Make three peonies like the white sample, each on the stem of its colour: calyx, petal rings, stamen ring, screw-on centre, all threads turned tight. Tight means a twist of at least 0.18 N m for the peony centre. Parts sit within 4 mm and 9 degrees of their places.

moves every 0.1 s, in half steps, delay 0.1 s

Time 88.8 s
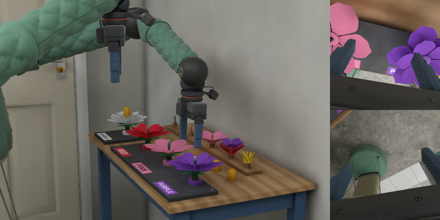C511 R468546588500600500505500400110e400533492 L517607659496600499540501408090e468522772

L521498602501500498500
L520498604501498498500
L519502603501498498500
L519504603501498498500e476512557
L520506606501498498500e474512556
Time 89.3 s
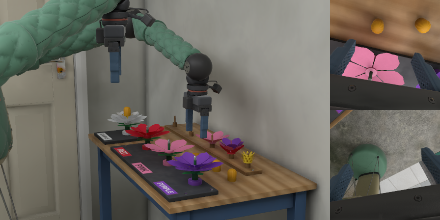C511 R468547588500600500505500400110e399533492 L523608686497600499541500409090e460524793

L519506601e476518553
L519512597501500498500e479522545
L517516587502498496500e480518539
L513520572e487522529
L510520555e493524519
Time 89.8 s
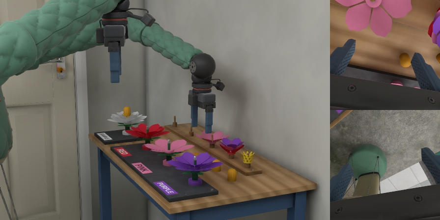C511 R468547588500600500505500400110e399533492 L528612712499600500543500409090e452526809

L506520534e502520505
L503516517501500498500
L499508506
hold
hold
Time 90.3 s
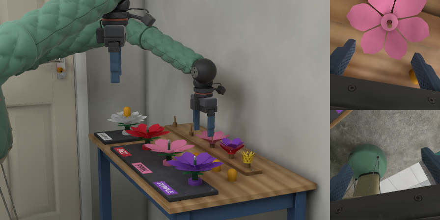C511 R468547588500600500505500400110e399533492 L530617720500600500543500410090e449529813

L497508503
L498520504
L498524504
L499518502
L497508501
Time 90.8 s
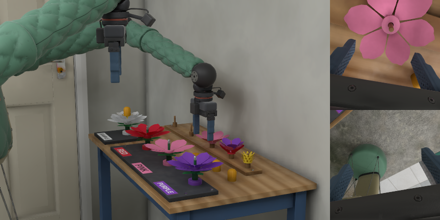C511 R468547588500600500505500400110e399533492 L530621721500600500543500410090e450531813

L497500501
hold
L497496503498498499476
hold
L499498502500500500500
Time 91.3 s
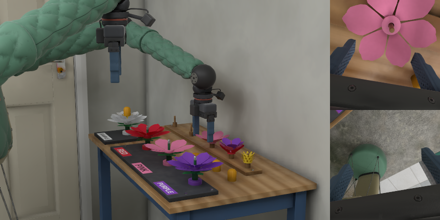C511 R468547588500600500505500400110e399533492 L530622721500600500544499410082e450532814

hold
hold
hold
L497490501
L497482501
L499474502
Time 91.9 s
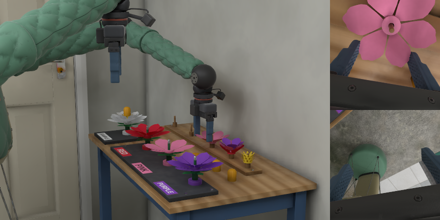C511 R468547588500600500505500400110e399533492 L530621721500600500543500410077e450531813

L499472502e504490491
L497470501
L496470500
L493466497
L489462491
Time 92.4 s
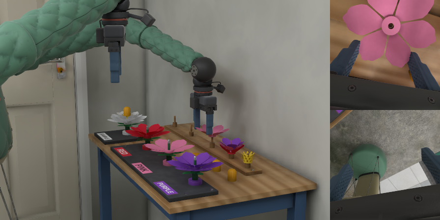C511 R468547588500600500505500400110e399533492 L530615721500600500543500410077e449528814

L475460473500502500500
L459462455e510482478
L445468437500502500500e513478471
L438474430e517484468
L432482423499502502500e521488464
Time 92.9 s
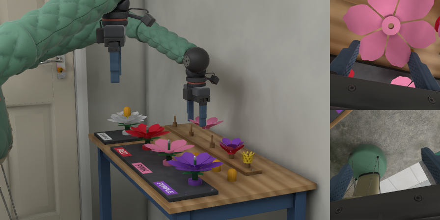C511 R468547588500600500505500400110e399533492 L521605709501600500542500409077e449521810

L431486420e524488458
L433490421500502500500e525490456
L431494420e526492453
L432496423499502502500e527494451
L438498430499502502500
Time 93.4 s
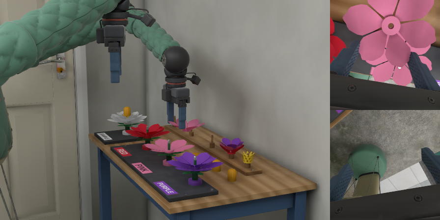C511 R468547588500600500505500400110e399533492 L505603690500600500541500409077e453517802

L449500443
L457502454498502499500
L470502469
L480502482499502502500
L490500493
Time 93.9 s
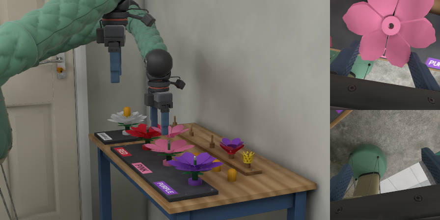C511 R468547588500600500505500400110e400533492 L492603675500600500539500408077e458515793

hold
L497498501
hold
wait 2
L499498502500500496500
L499502502502500492500
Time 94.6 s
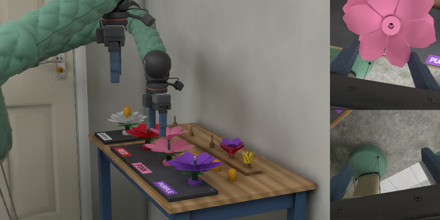C511 R468547588500600500505500400110e400533492 L491604674499600500539500408077e458516792

L497506501
L497508501502500496500
L499510502e508506488
L499510502e507506490
L497508501
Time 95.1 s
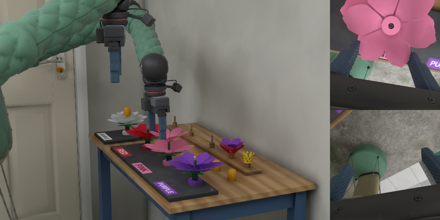C511 R468547588500600500505500400110e400533492 L491607674503600501539500408077e458515791

L497508501
L497508503
L497508503
L499506502
hold
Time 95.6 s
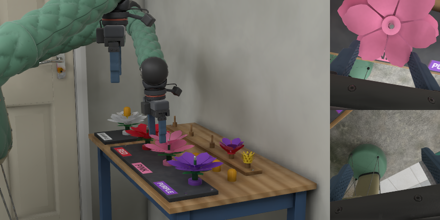C511 R468547588500600500505500400110e400533492 L491609674503600501539500408077e459516790

hold
hold
L497504501498500504500
L497512501497500507500
L499516502
L499514502499500502510
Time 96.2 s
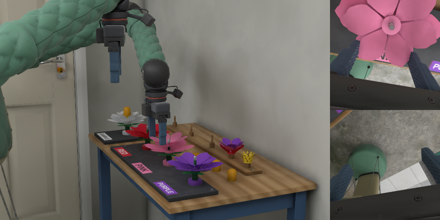C511 R468547588500600500505500400110e400533492 L491611674501600500539500408077e460518790

L497508501500500500508
L497502501
hold
hold
hold
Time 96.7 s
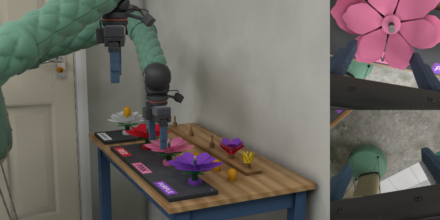C511 R468547588500600500505500400110e400533492 L491614674500600500539500408085e460520790

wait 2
L499494502
L499490502
L497484503
L499480502
L511480505498502499500
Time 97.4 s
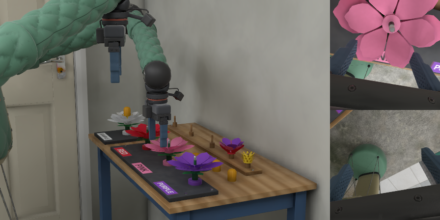C511 R468547588500600500505500400110e400533492 L491612674500600500539500408085e460519791

L526482510500504500507e502498496
L543488517500504500500
L561490521500504500500
L578494527500504500500
L588496529501506498500e511520490
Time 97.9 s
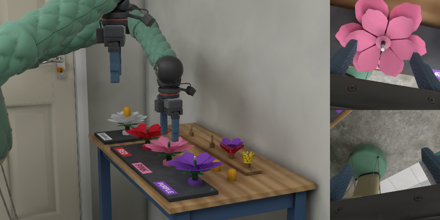C511 R468547588500600500505500400110e400533492 L503609677500600500536500407085e459519792

L595498533501506498500e513520486
L597496534501504498500e515524483
L595498533500504500500e516528479
L598500532501506498500e519530473
L591502531499506497500e520528472
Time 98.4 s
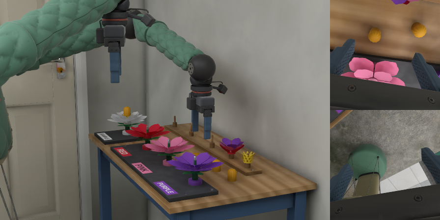C511 R468547588500600500505500400110e399533492 L531609686500600500531500405092e462525789

L585502530499504497500
L568504525501504498500
L555508519501506498500
L536508512
L518508508501502498500
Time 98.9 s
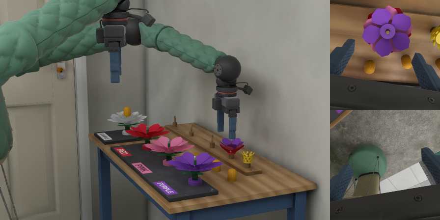C511 R468547588500600500505500400110e399533492 L548611691500600500527500404092e465529785

L506506505
L501500503
hold
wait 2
L499508502500502500500
L500520500497502501500e510518483
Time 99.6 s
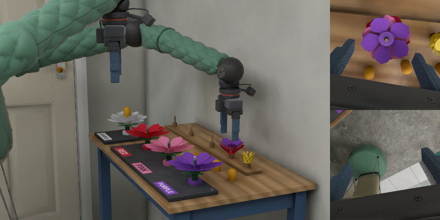C511 R468547588500600500505500400110e399533492 L550612692500600500526500403092e466531784

L498524499e510518483
L497516501500500500500e509520484
L497508503
hold
L497496501500500500478
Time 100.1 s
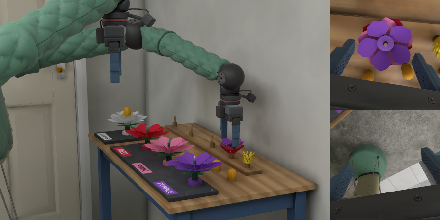C511 R468547588500600500505500400110e399533492 L550617692500600500525500403092e466533783

L497496501
hold
hold
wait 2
L499490502
L499480502
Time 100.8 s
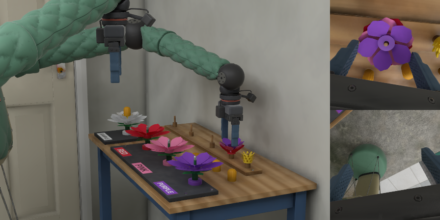C511 R468547588500600500505500400110e399533492 L550617692500600500525500403081e466533783

L497472501
L496466500
L491462491500496500500
L486460478500492500500
L474464455500486500500e510482465
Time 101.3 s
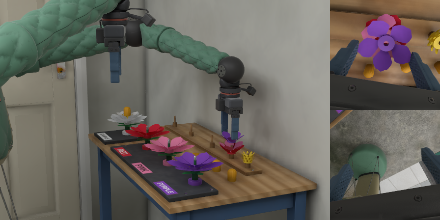C511 R468547588500600500505500400110e399533492 L549609690500600500527500404081e466529783

L462470434500484500500e512480455
L453474417500484500500e513484447
L446482407500484500500e518492438
L445486404500482500500e518492433
L445488404500484500500e517494429
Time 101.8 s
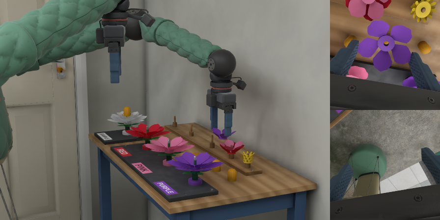C511 R468547588500600500505500400110e399533492 L540604672500600500540500408081e467523774

L445490404499484502500e518502427
L445494404499484502500e518502422
L446496407500482500500e515498419
L448498412500482500500
L455498424500484500500
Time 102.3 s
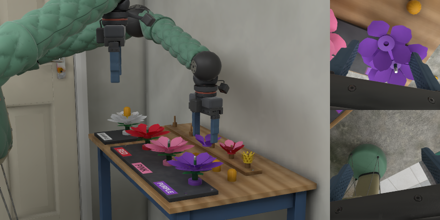C511 R468547588500600500505500400110e400533492 L524602644499600501555501417081e470519754

L466500440500484500500
L476502460500486500500
L483502475500490500500
L490500489497494501500
hold
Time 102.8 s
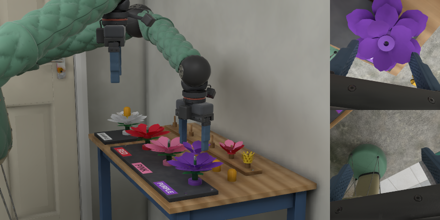C511 R468547588500600500505500400110e400533492 L518603632499600501564502424081e471519746

L498498504500500500500
hold
hold
hold
Le503504484
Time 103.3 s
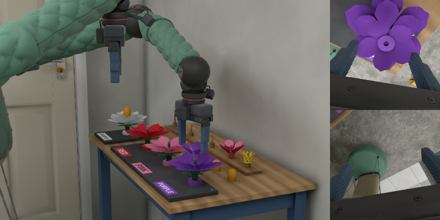C511 R468547588500600500505500400110e400533492 L517604631499600501565502424081e471519745

L499500502502500496500
L499502502504500495500
L497506501
L497506501501500498500
L497508501
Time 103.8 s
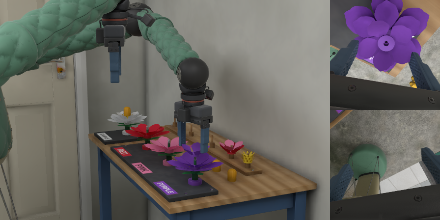C511 R468547588500600500505500400110e400533492 L517605631500600503565502424081e471517744

L499506502
L499506502
L497508503
L497508503
L497506501
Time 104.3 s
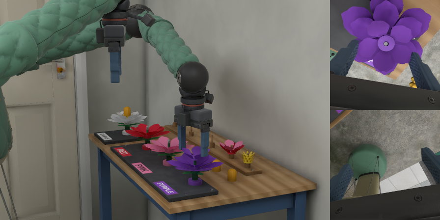C511 R468547588500600500505500400110e400533492 L517608631501600503565502424081e472519744

hold
L497500501
hold
hold
L498502504
L498506504497500501500
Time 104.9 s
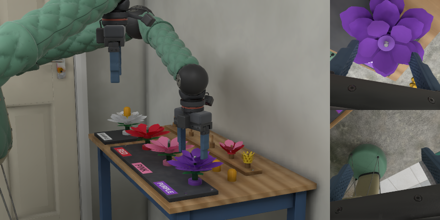C511 R468547588500600500505500400110e400533492 L517609631501600503565502424081e472520743

L499508502
L499506502499500502510
L497502501500500500508
hold
hold
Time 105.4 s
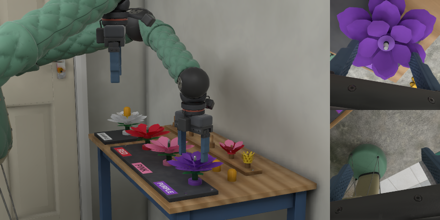C511 R468547588500600500505500400110e400533492 L518611631500600502565502424084e472522744

hold
hold
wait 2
L498488504
L498480504
L505478513500496500500
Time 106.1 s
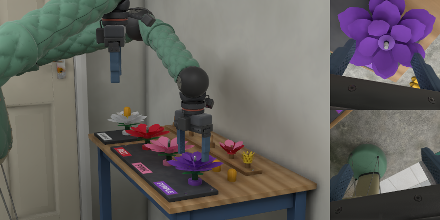C511 R468547588500600500505500400110e400533492 L518610631500600502565501424089e472521744

L512484526500492500503
L522486543498490499500e500506520
L527490556498488499500e498504528
L535492571500486500500e497506536
L542494581500486500500e499514541
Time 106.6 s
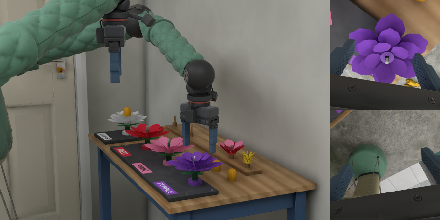C511 R468547588500600500505500400110e400533492 L523607641500600502571501430092e471519751

L548496588498486499500e498518547
L547498590498488499500e496518547
L545500589500488500500e497520540
L547500590500486500500e496518538
L549502591500486500500e497522536
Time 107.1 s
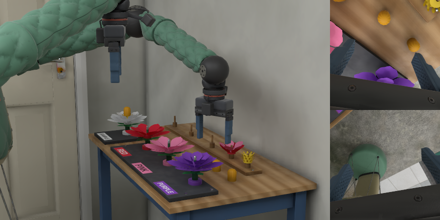C511 R468546588500600500505500400110e400533492 L536607664500600501579501439092e469520766

L549504591500488500500e498526532
L543508584498488499500e500528529
L539512573498486499500e499524522
L532514561500486500500
L523516546500488500500
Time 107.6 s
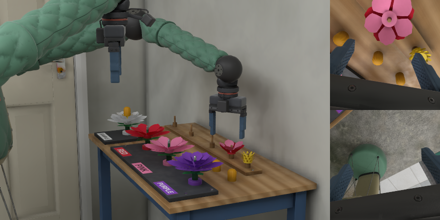C511 R468547588500600500505500400110e399533492 L548610685500600500586500449092e466524778

L513516530501490498500
L506516516501492498500
hold
L499502502498498499500
hold
